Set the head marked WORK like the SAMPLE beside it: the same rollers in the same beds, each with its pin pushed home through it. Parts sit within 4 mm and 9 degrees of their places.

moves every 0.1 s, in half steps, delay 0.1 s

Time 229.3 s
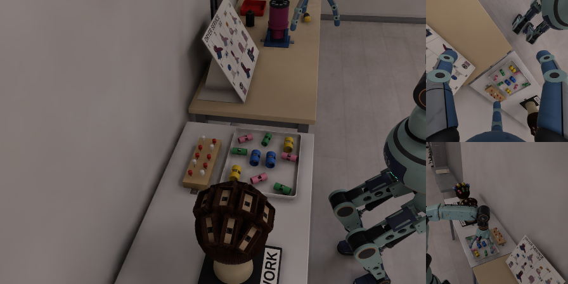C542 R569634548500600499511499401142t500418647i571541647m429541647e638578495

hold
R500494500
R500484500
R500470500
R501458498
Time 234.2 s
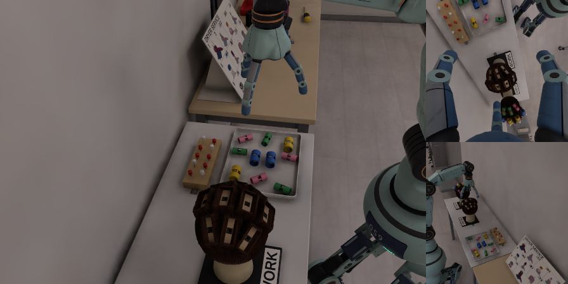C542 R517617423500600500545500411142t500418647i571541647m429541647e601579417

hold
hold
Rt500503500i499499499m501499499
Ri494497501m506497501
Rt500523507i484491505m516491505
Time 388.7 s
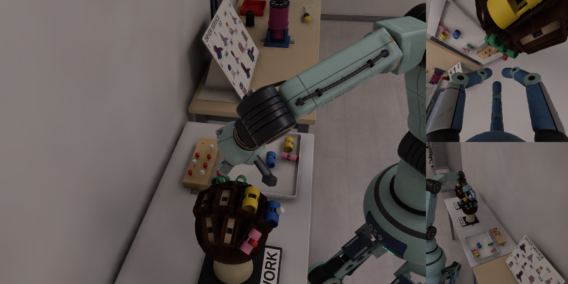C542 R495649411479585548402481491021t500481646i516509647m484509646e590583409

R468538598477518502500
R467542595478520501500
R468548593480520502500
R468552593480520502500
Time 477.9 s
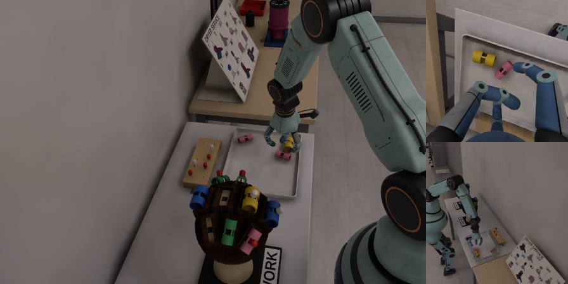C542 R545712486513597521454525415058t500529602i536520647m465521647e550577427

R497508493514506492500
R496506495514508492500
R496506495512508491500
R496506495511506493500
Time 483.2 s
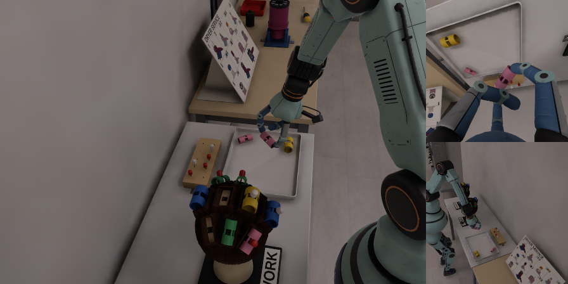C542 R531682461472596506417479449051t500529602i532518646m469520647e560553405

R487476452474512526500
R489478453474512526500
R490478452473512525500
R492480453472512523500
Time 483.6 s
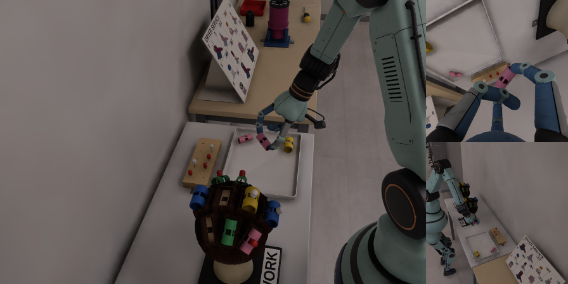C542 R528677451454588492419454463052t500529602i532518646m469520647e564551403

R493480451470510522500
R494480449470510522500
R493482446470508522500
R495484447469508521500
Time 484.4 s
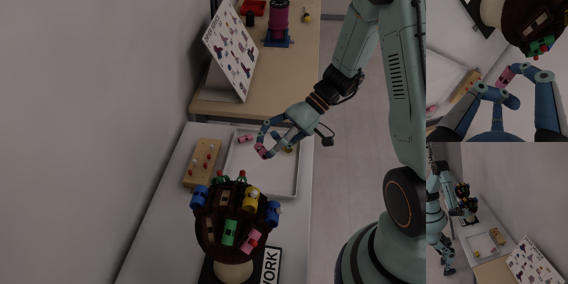C542 R524667425426557464438422506052t500529602i532518646m469520647e569553408

R498486438469504516500
R499490436469502516500
R501494442470502514500
R499498445474500512500
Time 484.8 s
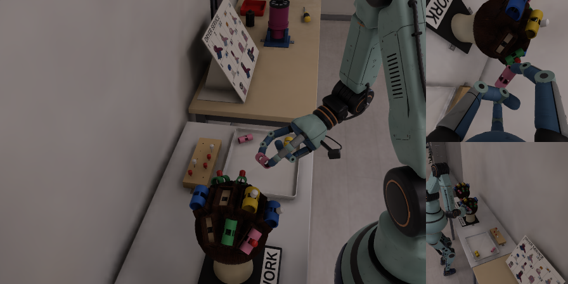C542 R524664411419538456447419527051t500529602i532518646m469520647e570556413

R494504456480498509500
R490508466484500507500
R490510478491500504500
R491508488
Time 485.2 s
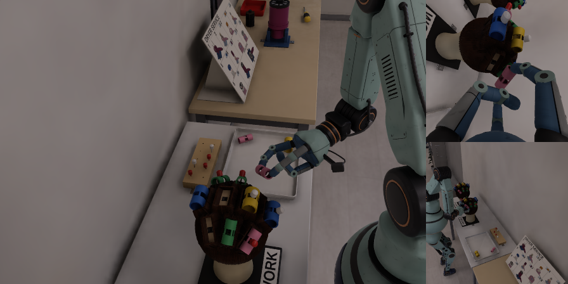C542 R522665403417528452452420536051t500529602i532518646m469520647e568561418

R494506494
hold
R500500500
hold
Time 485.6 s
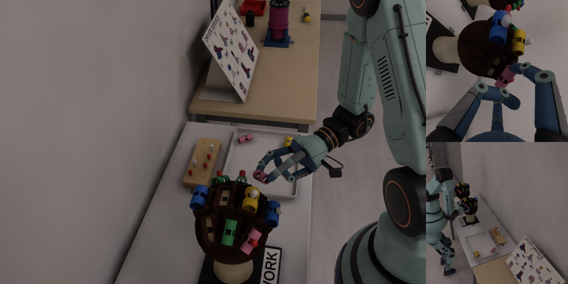C542 R521666402417528452452420536051t500529602i532518646m469520647e567561419

hold
hold
hold
R502506497498500499500
R504514493498500496500
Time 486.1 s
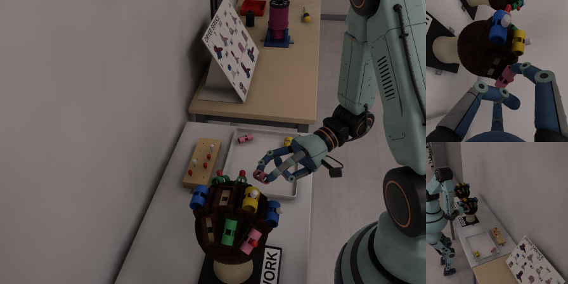C542 R522666402417529452451421536051t500529602i532518646m469520647e567562419

R505518491496500495500
R505518491496498495500
R502514492
R497508493499500497500
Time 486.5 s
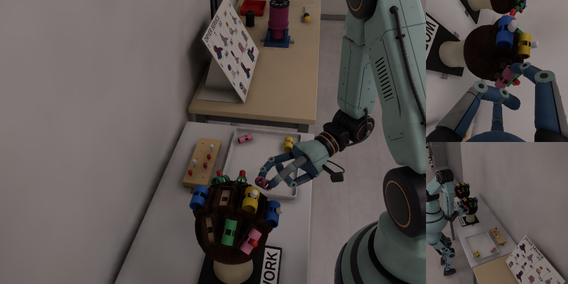C542 R522670400419530450449423538051t500529602i532517646m469520647e567564421

R493506496
R493506496
R494504499
R496504502
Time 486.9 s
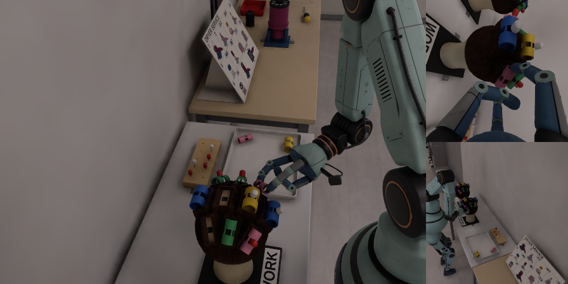C542 R521671399419530450448424538051t500529602i532518646m469520647e566565422

hold
hold
hold
hold
R499500497508508498500
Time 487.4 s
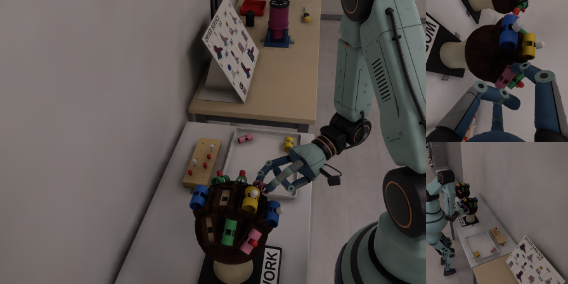C542 R521671399419530450448424538051t500529602i532518646m469520647e566565422

R498500492514512497500
R498500492511510497500i501501500m498498500
R496502495506506499500i502501501m497497500
R495502497503502499500m496497500
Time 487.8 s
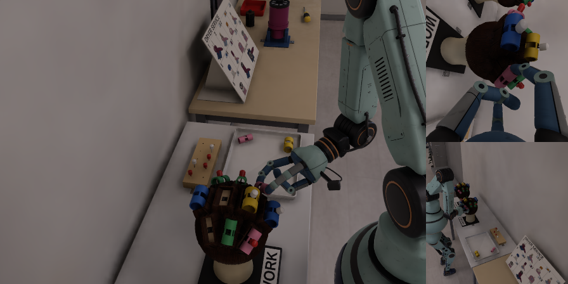C542 R521672398416535458449422536050t500529602i530517646m470518646e566562419

R497502498503502499500m499499500
R499502497m501501500
R501500498500500500500
R500500500i499500500
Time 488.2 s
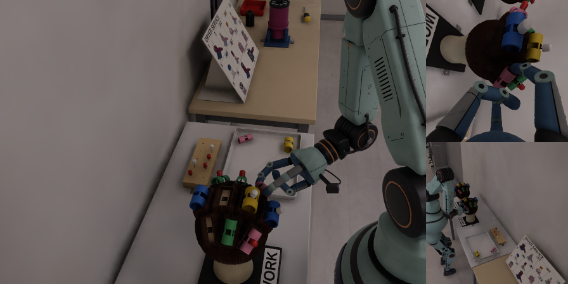C542 R520672398416536460449421535051t500529602i532518647m468517647e566562419

hold
hold
hold
Ri497498500m503498500
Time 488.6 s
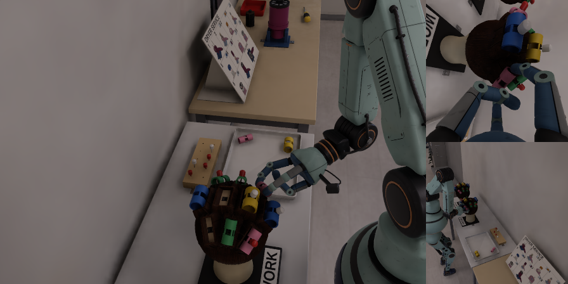C542 R520672398416536460449421535051t500529602i531518647m469518647e566562419

hold
Rm503499500
hold
hold
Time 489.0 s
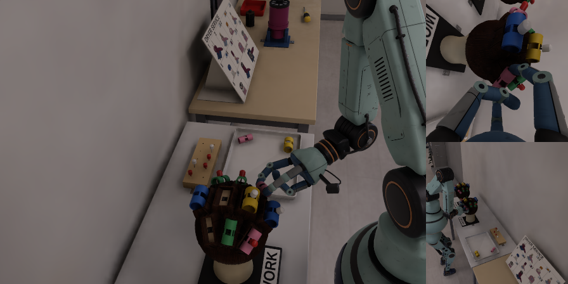C542 R520672398416536460449421535047t500529602i528517647m472516646e566562419

Ri499499500
hold
hold
Ri498499499
hold
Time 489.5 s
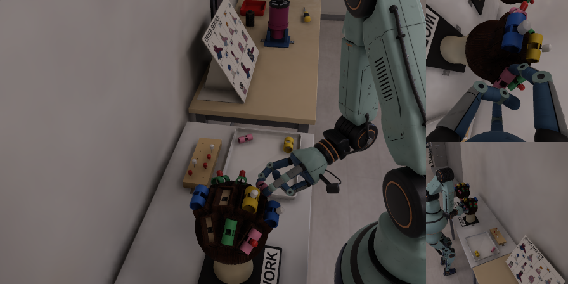C542 R520672398416536460449421535046t500529602i528516647m472516646e566562419

Ri498499499
Ri498499499
Ri497498500m503499500
Ri498499501m502499501
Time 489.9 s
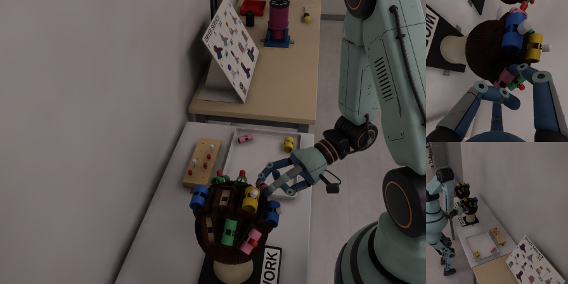C542 R520672398416536460449421535046t500529602i528515646m471516647e566562419

Ri497499501
Ri497500501
Ri496500500
Ri496499500
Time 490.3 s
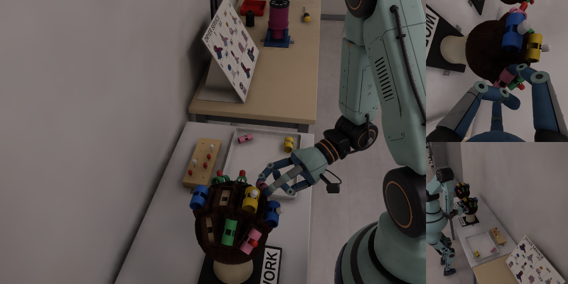C542 R520672398416536460450421536045t500529602i527515648m471516648e566562419

Rm503500499
Ri498499500
hold
hold
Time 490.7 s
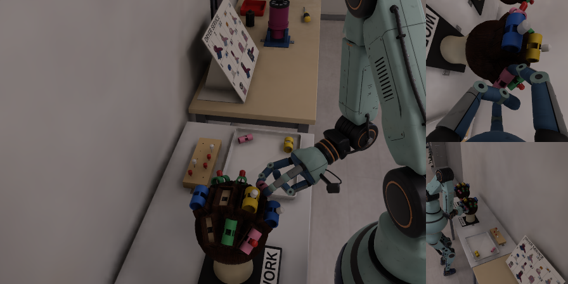C542 R520672398416536459450421536045t500529602i527515648m471516648e566562419

hold
R500500500i497499500
R502498501
R505496503i498500499
R509494505
R509492508
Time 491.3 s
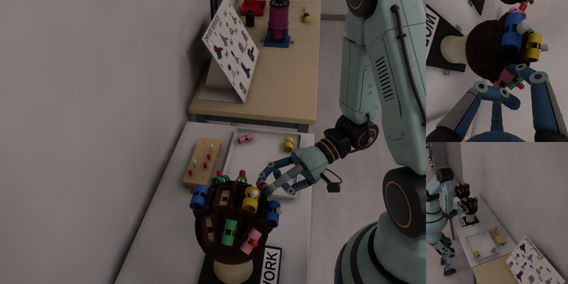C542 R521671399416536460449421535045t500529602i527515648m471516648e567561418

R511490509
R513488510
R513488510m502499500
R507492507
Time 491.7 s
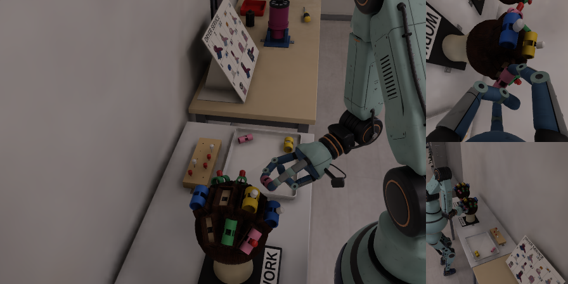C542 R524669401416536460449421535045t500529602i527515648m472516648e570559417

hold
hold
hold
R509494505
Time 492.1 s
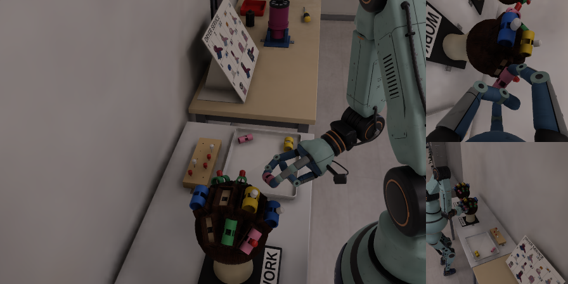C542 R524668401416536460449421535045t500529602i527515648m471516648e570559416

R515488514501500498500
R516490527506500494500
R516498538509498489500
R514510549514496485500
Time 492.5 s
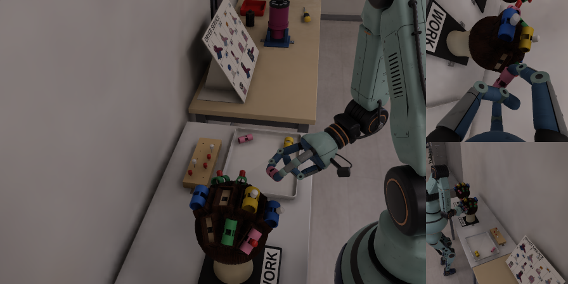C542 R528667408419543461445423531045t500529602i527515648m471516648e572556413

R510520560519496481500
R505526564522496476500
R501530567524494473500
R501534564524494473500
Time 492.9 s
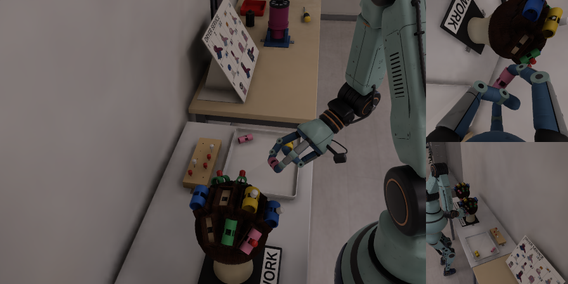C542 R530673420428560465432429518045t500529602i527515648m471516648e570554410

R500536561524494473500
R500536557522492471500
R499536556522492471500
R495536553522492471500
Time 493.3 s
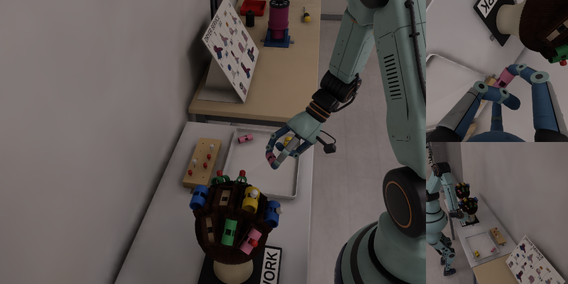C542 R530682434445579473418443502045t500529602i527515648m471516648e565555410

R496538552522490471500
R497540550522490471500
R498542548521490470500
R496546549519490469500
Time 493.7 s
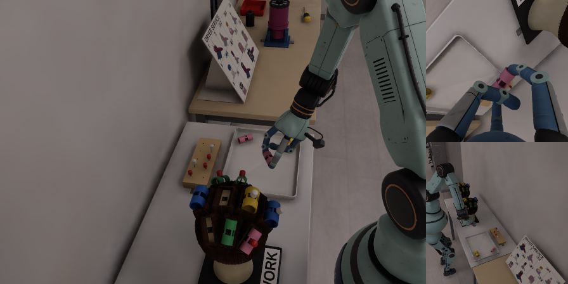C542 R530692447468593484407466486045t500529602i527515648m471516648e559558412

R495550546518490471500
R496556545520490472500
R496558540517490473500
R496556530515492476500
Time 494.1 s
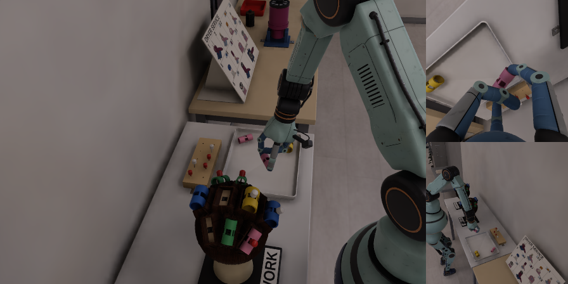C542 R530705456489599494404488475045t500529602i527515648m471516648e550566417

R497554520513494480500
R498548511509494485500
R500540504506496490500
R500528500
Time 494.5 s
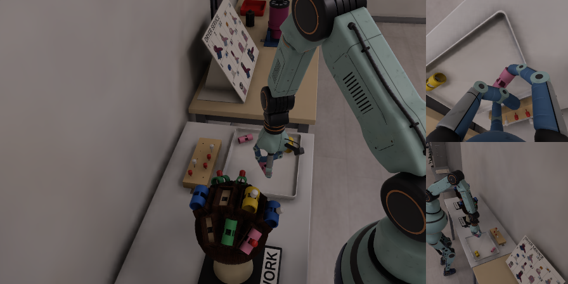C542 R530714458499600499404499472045t500529602i527515648m471516648e544573421

R500518500501500498500
hold
hold
hold
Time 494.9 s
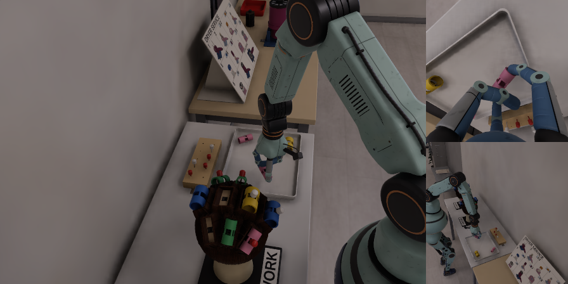C542 R530716458500600500404500471045t500529602i527515648m471516648e543575421

hold
R502514501
R502526501
R500528500
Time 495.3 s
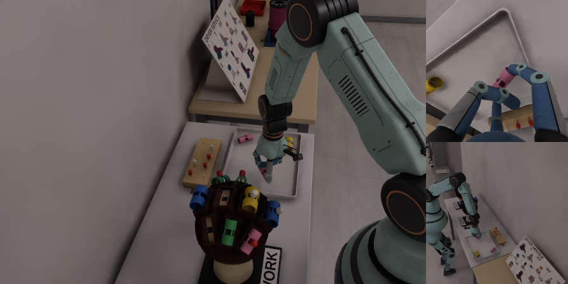C542 R530720459500600500404500472045t500529602i527515648m471516648e542577423

R500522500
R500516500
R500512500
R500508500
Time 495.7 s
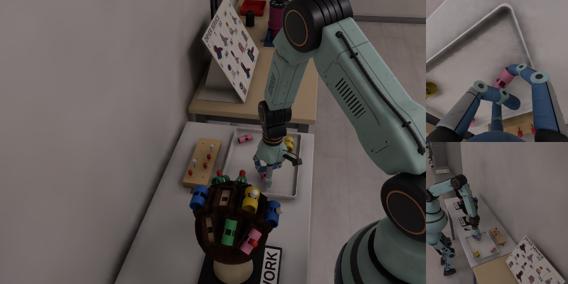C542 R530723459500600500404500472045t500529602i527515648m471516648e542580425

R500504500
R500502500
R500502500
hold
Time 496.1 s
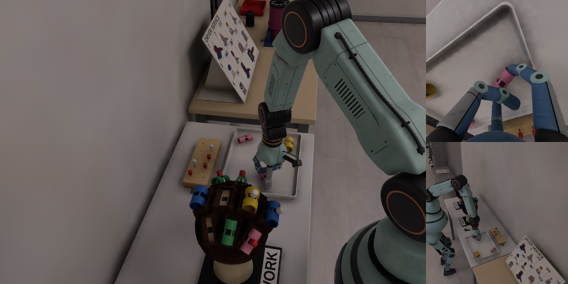C542 R530724459500600500404500472045t500529602i527515648m471516648e541581425

hold
hold
hold
Ri504502500m496502500
Ri503502500
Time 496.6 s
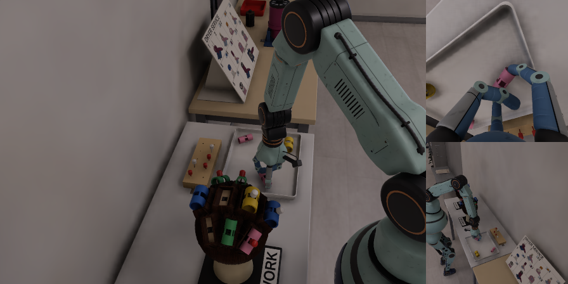C542 R530724459500600500404500472046t500529602i527516648m471516648e541581425

Ri503502500
Ri503502499m498502499
Rm498502499
Ri503502499m498502499
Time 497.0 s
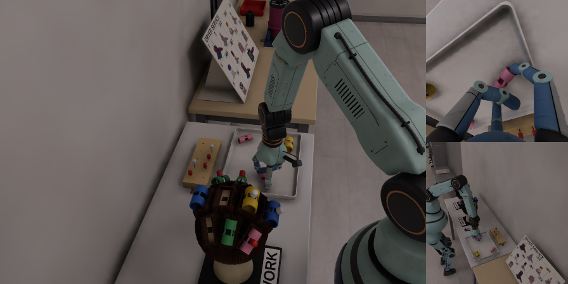C542 R530724459500600500404500472052t500529602i531518647m467518647e541581425

Ri503502500m497502500
Ri504502500m498502500
hold
hold
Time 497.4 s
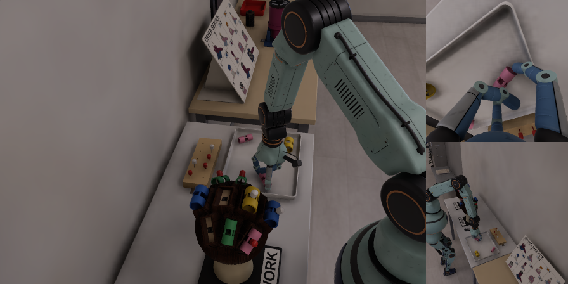C542 R530724459500600500404500472057t500529602i535520647m465521647e541581425

hold
R498498499504500490500
R497494498505500480500
R495490497507500474500
R494490499510502469500
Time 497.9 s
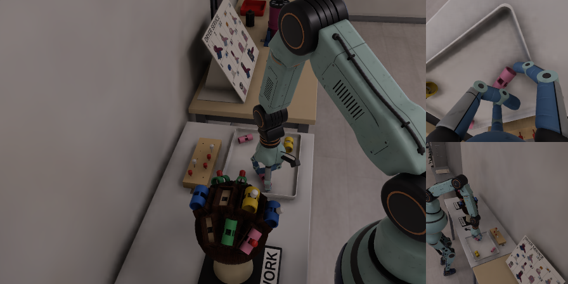C542 R530723458512599503405512472057t500529602i536520647m465521647e537581422

R493490500511502467500
R493490500509500466500
R493492500509500466500
R491496499510502469500
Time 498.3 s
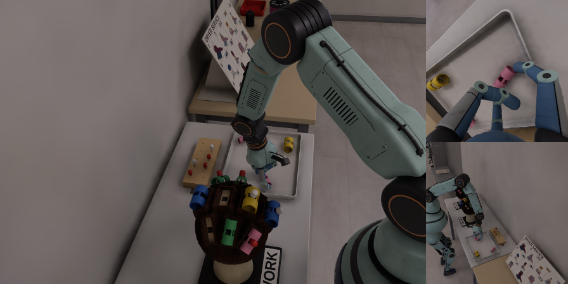C542 R529721458533594509410535473058t500529602i536520647m465521647e528584418

R492498498509502475500
R494500499507500481500
R498500499504500490500
hold
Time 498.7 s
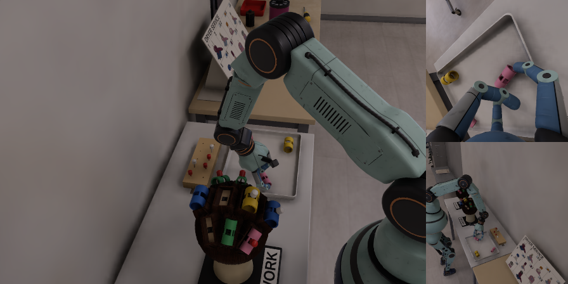C542 R528720458549586514417551476057t500529602i536520647m465521647e523589416

R500500500
hold
hold
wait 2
Ri496498500m504497500
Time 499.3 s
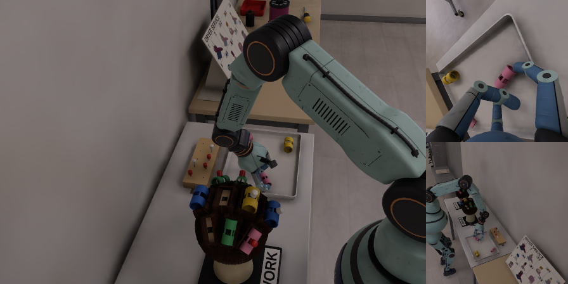C542 R528720458549586514417551477057t500529602i536520647m465521647e523589416

hold
Ri496498500
hold
Ri498499500
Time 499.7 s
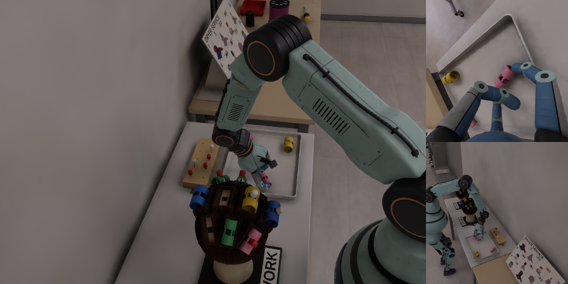C542 R528720458549586514417551477052t500529602i532519647m468518647e523589416

Ri497498500m502499499
Ri496498499m503500499
Ri495498499
Ri495499499m504500499
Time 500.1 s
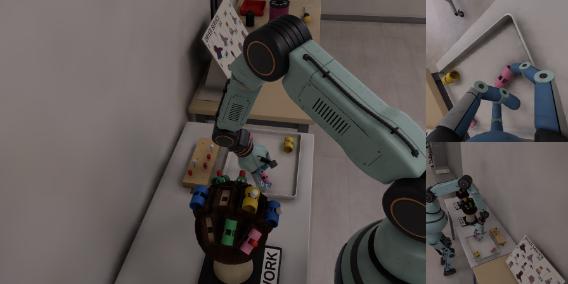C542 R528720458549586514417551477051t500529602i531517647m468518647e523589416

Ri495500499m505500499
Ri495501499m506500499
hold
R500498500
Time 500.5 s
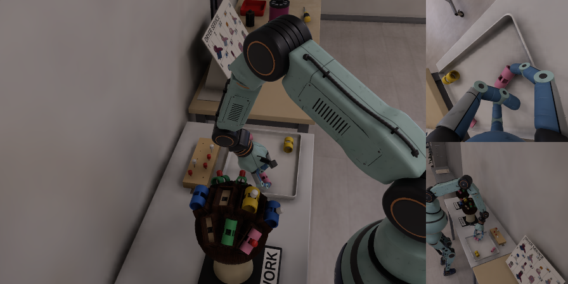C542 R528720458549586514417551477051t500529602i531518647m468519647e523589416

R500488500
R500476500
R501464498498502503500
R501454494496502510500
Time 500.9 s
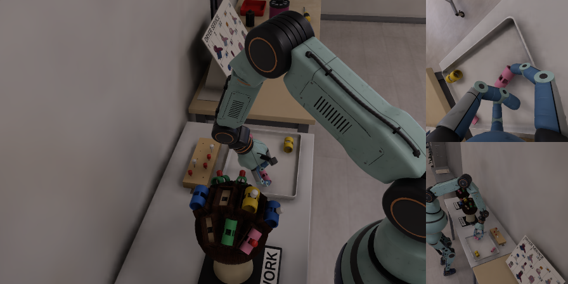C542 R528715458549586513417550477051t500529602i531518647m468519647e524585415

R502450485491504518500
R504450474486508527500
R504452470484510530500
R503456469484510533500
